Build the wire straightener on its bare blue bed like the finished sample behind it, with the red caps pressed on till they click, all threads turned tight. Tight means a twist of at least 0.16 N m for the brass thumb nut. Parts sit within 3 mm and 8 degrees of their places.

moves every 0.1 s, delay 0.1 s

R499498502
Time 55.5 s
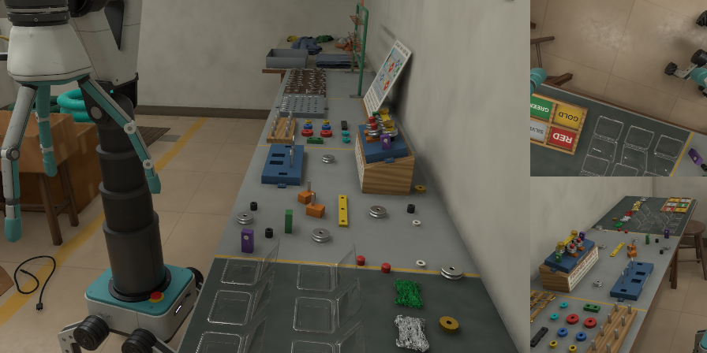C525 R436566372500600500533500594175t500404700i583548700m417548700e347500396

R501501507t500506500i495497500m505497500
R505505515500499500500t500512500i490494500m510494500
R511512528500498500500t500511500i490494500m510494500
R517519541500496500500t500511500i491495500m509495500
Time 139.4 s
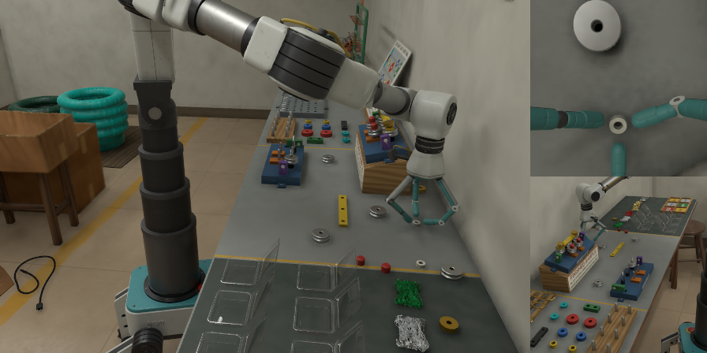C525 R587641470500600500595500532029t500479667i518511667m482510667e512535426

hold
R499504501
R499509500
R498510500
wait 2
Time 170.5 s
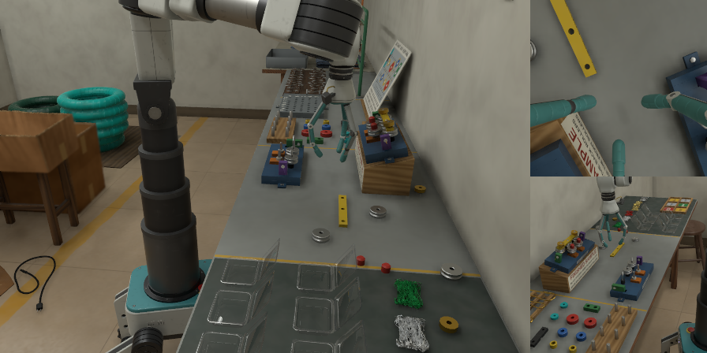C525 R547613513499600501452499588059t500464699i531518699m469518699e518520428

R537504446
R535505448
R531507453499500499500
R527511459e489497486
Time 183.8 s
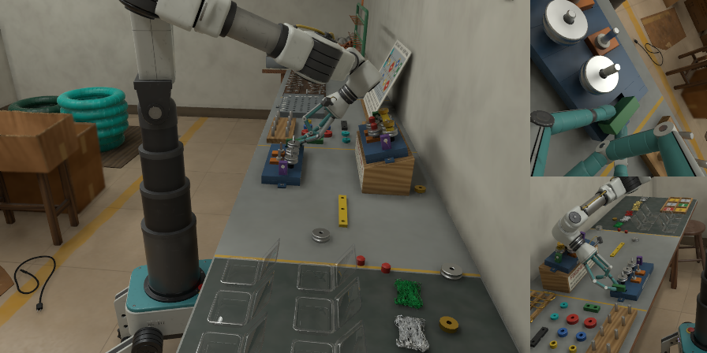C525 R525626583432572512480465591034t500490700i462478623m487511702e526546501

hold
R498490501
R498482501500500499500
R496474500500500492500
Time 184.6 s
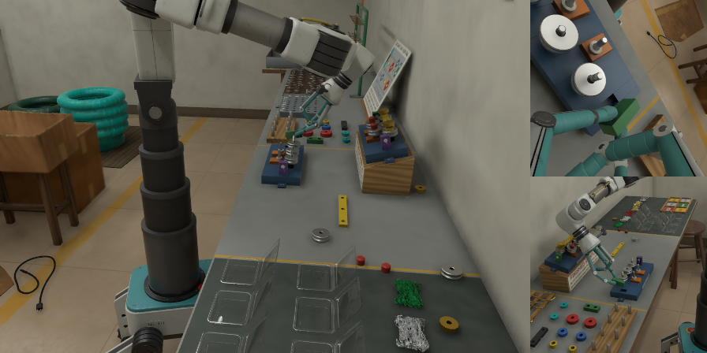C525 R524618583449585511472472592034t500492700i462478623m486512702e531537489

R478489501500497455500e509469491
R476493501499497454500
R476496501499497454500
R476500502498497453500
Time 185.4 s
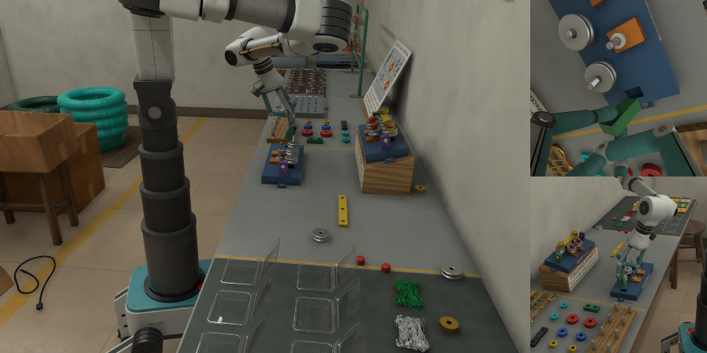C525 R518617582551586503460521589034t500492700i462478623m486512702e528531510

R489516502499499479500
R496512500
hold
hold
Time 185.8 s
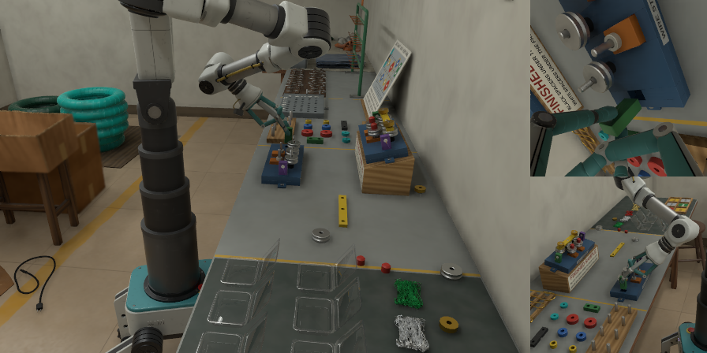C525 R516621582571571502466532589034t500492700i462478623m486512702e523536520

hold
hold
R498500499498497499500
R498502498497494498500
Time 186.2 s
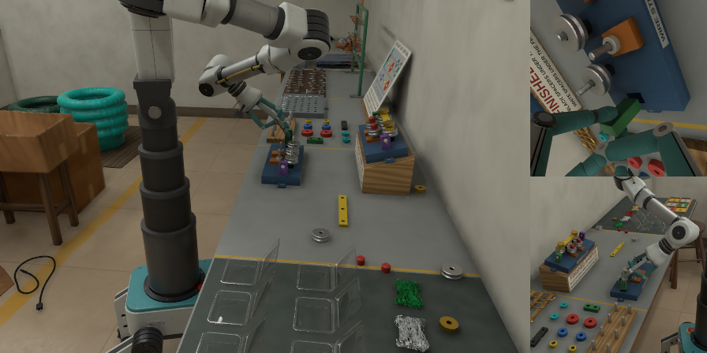C525 R516621582571571502465532588034t500492700i462478623m486512702e523536520

R498503498e501494503
R499503500
hold
hold
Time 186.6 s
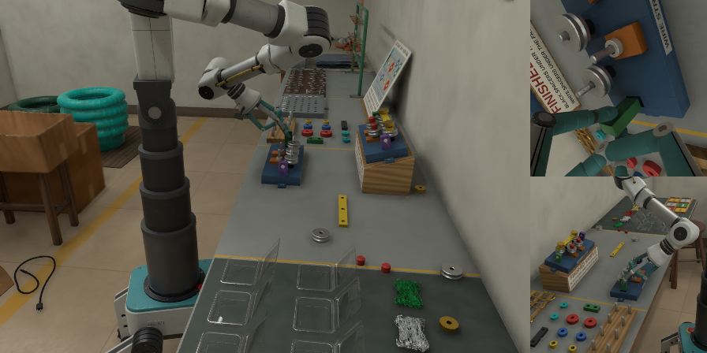C525 R515622582572570504462534586034t500492700i462478623m486512702e523534521

hold
R499500500
R499501500
R499503500
R499504500
R499503501
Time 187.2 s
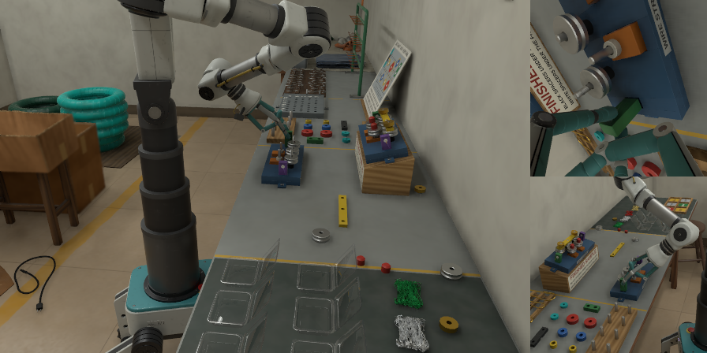C525 R515623581572570504462534586034t500492700i462478623m486512702e523535521

hold
hold
hold
R499502500
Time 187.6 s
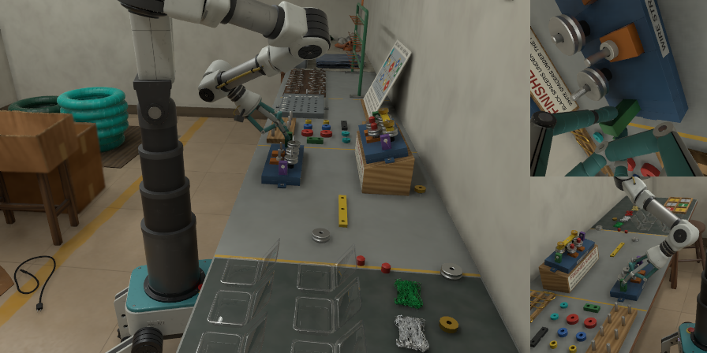C525 R515624582572570504462534586034t500492700i462478623m486512702e523535521

R499504500
R499507500
R499507501
hold
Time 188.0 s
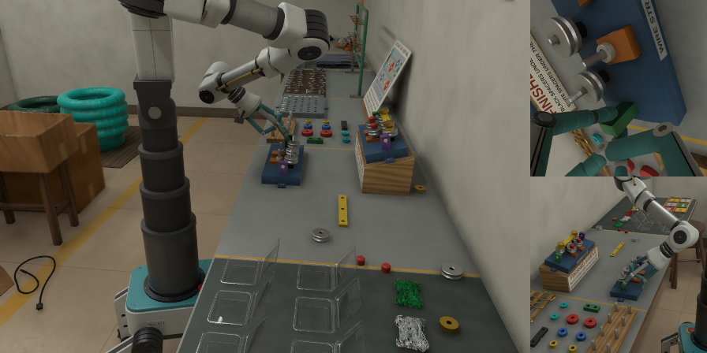C525 R515626582572570504462534586034t500492700i462478623m486512702e523536521

hold
hold
hold
Rt500497499m495503500
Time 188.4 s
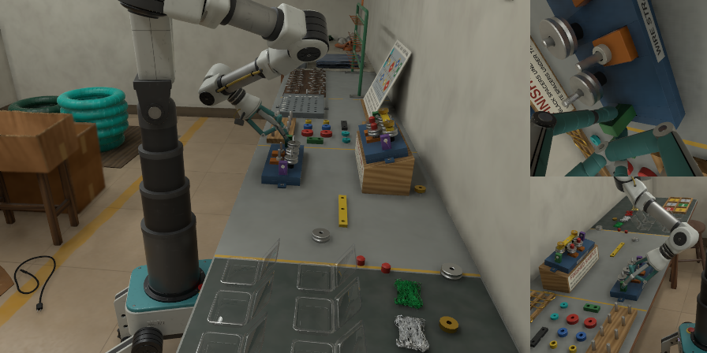C525 R516626582572570504462534586034t500492700i462478623m486512702e522537521

Rm496502499
Rt500497499
Rt500495500m495502499
Rt500494501m495501499
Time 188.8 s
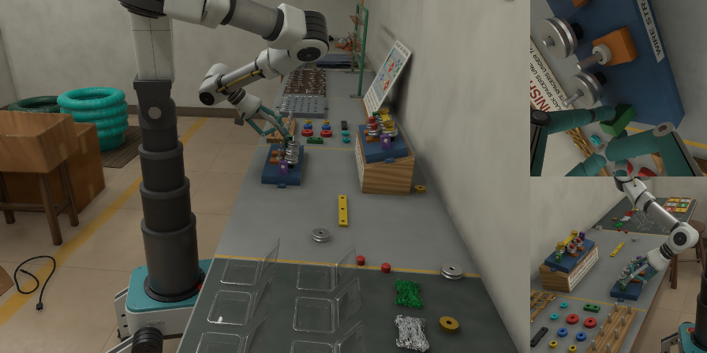C525 R515626582572570504462534586040t500488699i462478623m481514701e522537521

Rt500497501m495500499
Rm496500499
hold
hold
hold
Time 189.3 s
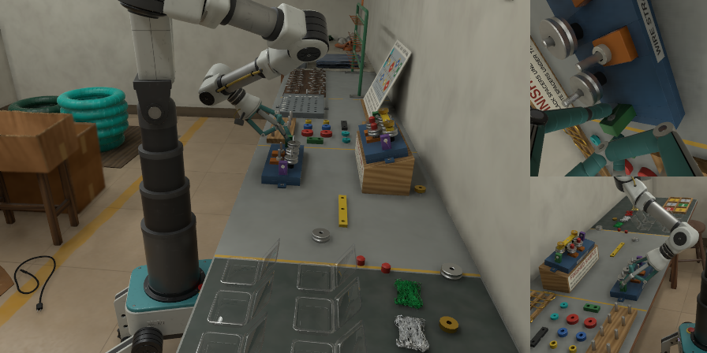C525 R515626582572570504462534586046t500484700i462478623m475515700e522537521

R493492500
R487483499
R482473499
R481468499
R483468500
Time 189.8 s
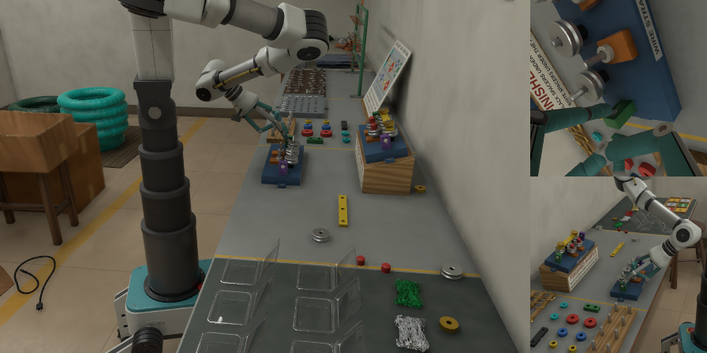C525 R512621581571570504462534586046t500485700i462478623m475515700e523535522

R486473500500500500500
R491482500e501493503
hold
hold
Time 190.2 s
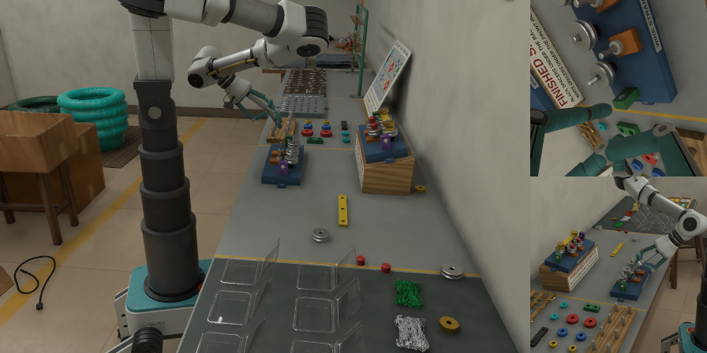C525 R508613581571570504461534586046t500485700i462478623m475515700e523533523

hold
hold
R499498501t500491500i536521564m504497500
R499496501t500485500i552530574m499500500
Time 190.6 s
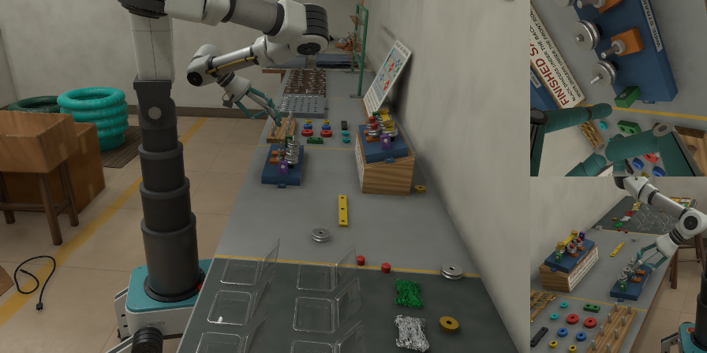C525 R507612581571570504462534586044t500482700i466480644m476514700e523533523

R499495501t500483500i557533554m493504500
R499494500t500489500i540523517
R500489499
R501483496t500498500
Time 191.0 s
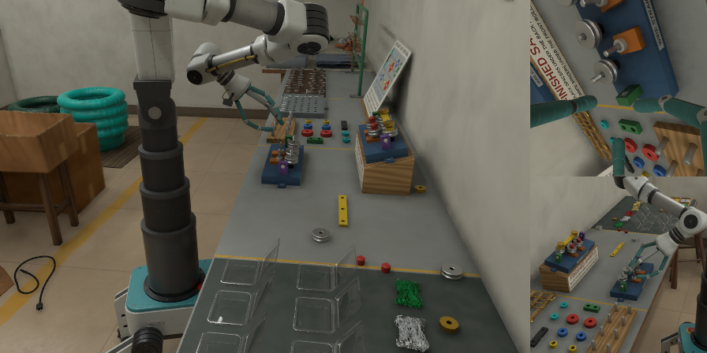C525 R507610581571570504462534586057t500464700i529517699m469518700e523532523

R506480488e510482489
R512482478500500501500e515468483
R519488465500501503500e520466469
R525495455500501505500e523469453
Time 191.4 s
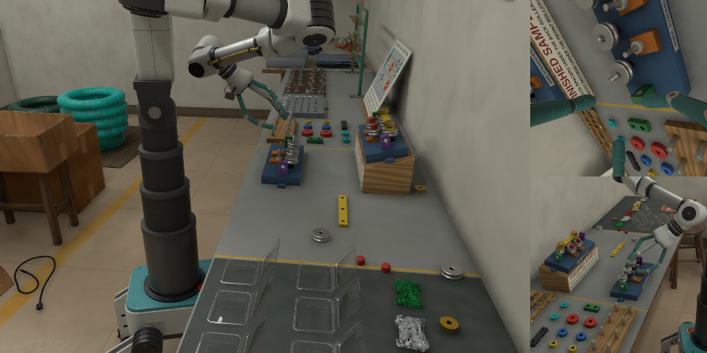C525 R511605575570571505461533586059t500464700i531518700m469518700e527524517

R529501446500501506500e524476436
R532504442500501507500e522480424
R532505440500501507500e517486414
R532507439500502508500e511485408
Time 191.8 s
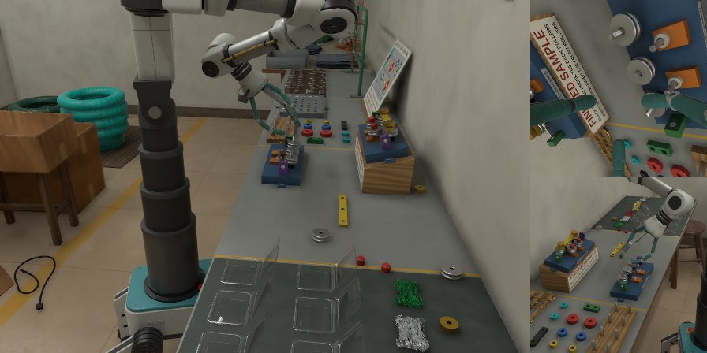C525 R521606556565576504460530586059t500464700i531518700m469518700e534517494

R533507440500502509500e502490400
R533507440500502509500e491501390
R533507441500501509500e477515383
R533507440500501510500e463522383
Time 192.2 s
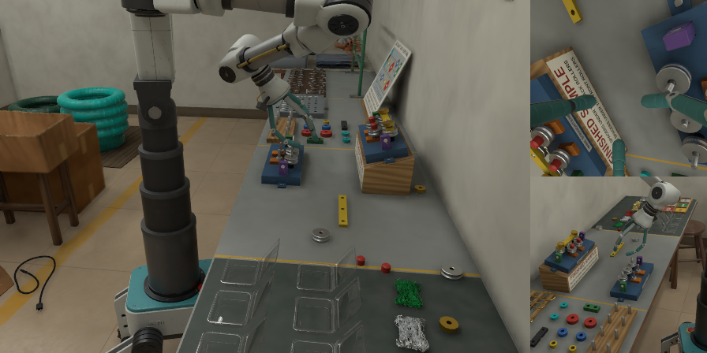C525 R531609535556583503458525587059t500464700i531518700m469518700e532517459

R534506440500501510500e453519391
R534506439500502510500
R534506440500502510500
R534506441500502510500e454486435
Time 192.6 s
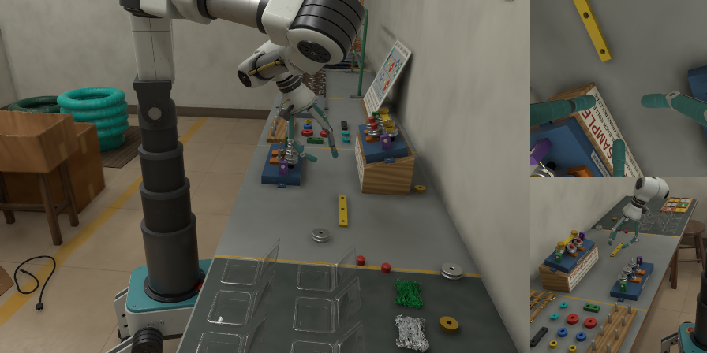C525 R541612514545589503457519588059t500464700i531518700m469518700e516519426

R535507441500502510500e454490444
R534507440500502511500e458488454
R534507439499502511500
R534506440499502511500
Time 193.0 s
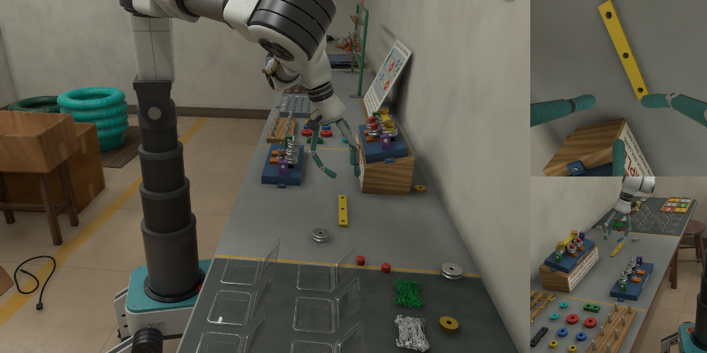C525 R552616493534594502457513589059t500464700i531518700m469518700e502515410

R534506441499502510500
R534507441500502510500
R534507440500502510500
R534507440499502510500e494491495
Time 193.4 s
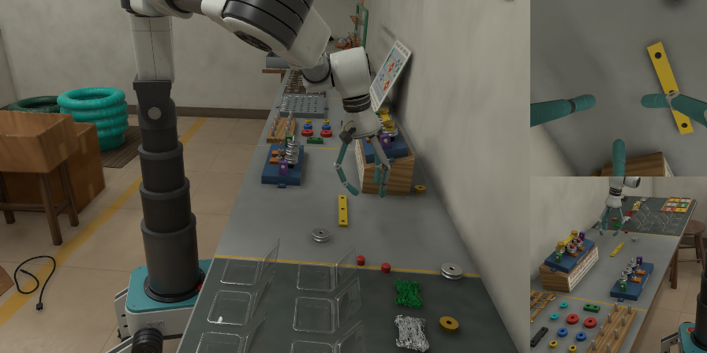C525 R562619472522598502457508590059t500464700i531518700m469518700e495511404

R534506440499502509500e499493499
R534506440499502509500e506494504
R533507440499501508500
R533507440499501508500
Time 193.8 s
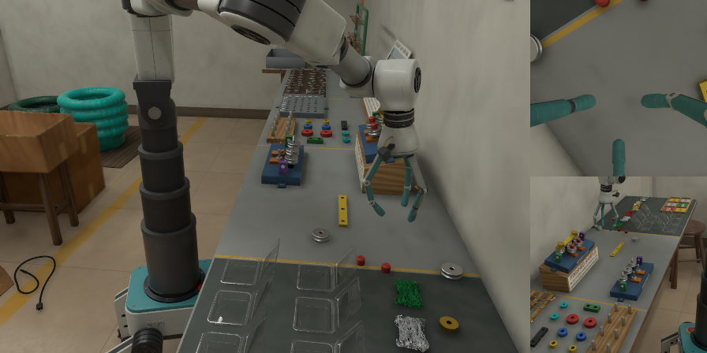C525 R573622451511599501459503591059t500464700i531518700m469518700e496509405

R533508441498501507500
R533509442499501507500
R530512447499501505500e522507520
R525514454499501504500e522511521
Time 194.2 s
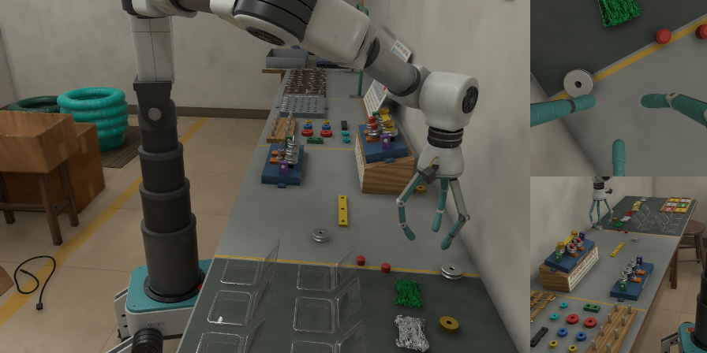C525 R583625431502600501460500591059t500464700i531518700m469518700e501511409

R517516468e518513518
R509515481e514512514
R503511492499500500500e508509509
hold
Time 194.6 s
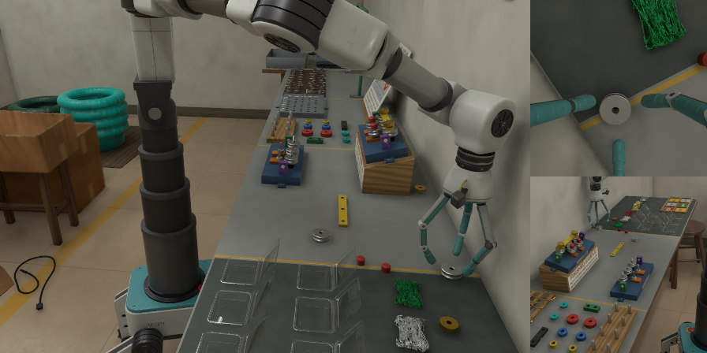C525 R588631422500600501460499592059t500464700i531518700m469518700e506514414

hold
hold
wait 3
R498497501
hold
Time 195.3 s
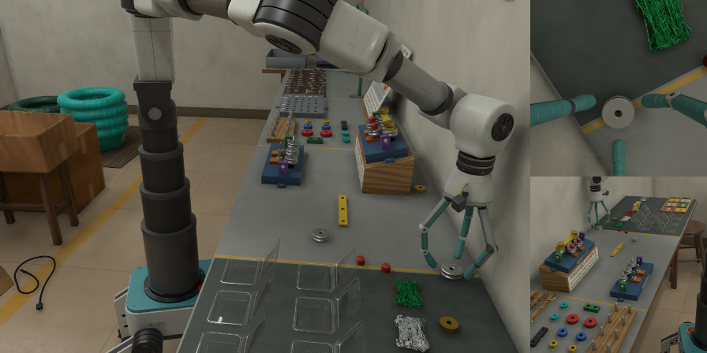C525 R588632422500600500460500592059t500464700i531518700m469518700e506514414

hold
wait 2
R499505500t500505500i496498500m505497500
R499511500
R499513500t500505500i496498500m505497500
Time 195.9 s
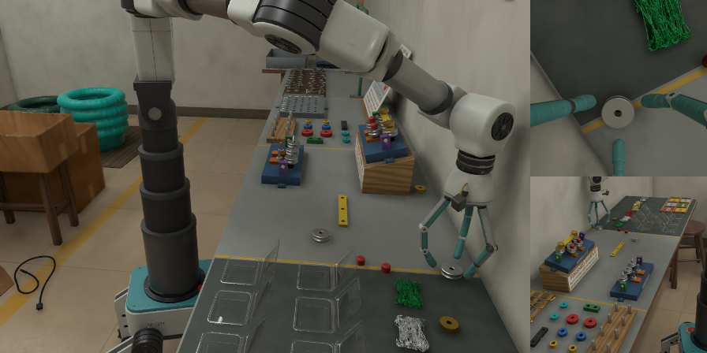C525 R588632422500600500460500592054t500467700i529517700m472516700e507515414

R499509501t500506500i496497500m505497500
Ri496497500m505497500
Rt500505500i495498500m505497500
Rt500506500i495498500m501499500
